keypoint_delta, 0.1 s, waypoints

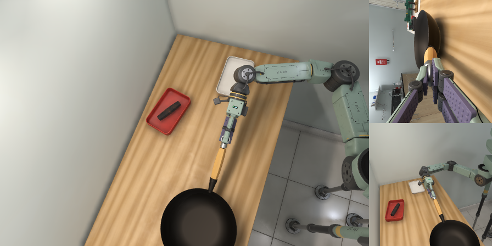R 10 974 281, -33 34 -88, 2 93 36, 5. Base. Camera 1117, -14 93 34, 99 15 0

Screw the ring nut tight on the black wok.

R500499500495504505506495497 B499500500
